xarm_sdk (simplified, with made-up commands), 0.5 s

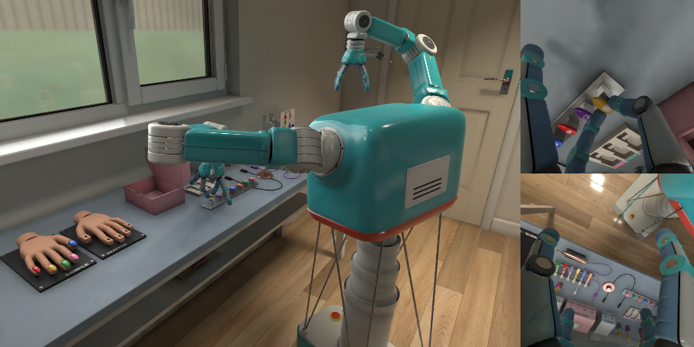R 329 -186 372, 0 0 -100, 0 100 0, 126, tips 0 -73 123, 72 0 123, 0 72 123, -72 0 123. L 425 349 49, 13 5 -99, -32 95 0, 8, tips 0 11 123, 86 0 117, 0 -11 123, -88 0 115. Base. Camera -557 834 560, 76 -53 -37, -57 -82 0
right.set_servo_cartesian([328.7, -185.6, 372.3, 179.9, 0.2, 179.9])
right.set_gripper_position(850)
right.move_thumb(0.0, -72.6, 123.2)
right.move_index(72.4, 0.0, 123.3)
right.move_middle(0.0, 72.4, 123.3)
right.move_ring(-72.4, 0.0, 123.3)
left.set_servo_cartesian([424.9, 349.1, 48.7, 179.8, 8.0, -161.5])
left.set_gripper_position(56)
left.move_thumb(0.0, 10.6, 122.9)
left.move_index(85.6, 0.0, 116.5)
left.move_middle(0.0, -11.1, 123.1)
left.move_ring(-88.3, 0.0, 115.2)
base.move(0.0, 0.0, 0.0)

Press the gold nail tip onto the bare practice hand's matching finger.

right.set_servo_cartesian([328.6, -185.7, 372.3, 179.9, 0.2, 179.9])
left.set_servo_cartesian([410.7, 335.8, 128.7, 179.8, 8.0, -161.5])
left.set_gripper_position(0)
left.move_thumb(0.0, 6.4, 120.3)
left.move_index(83.7, 0.0, 117.6)
left.move_middle(0.0, -3.8, 119.2)
left.move_ring(-88.1, 0.0, 115.5)
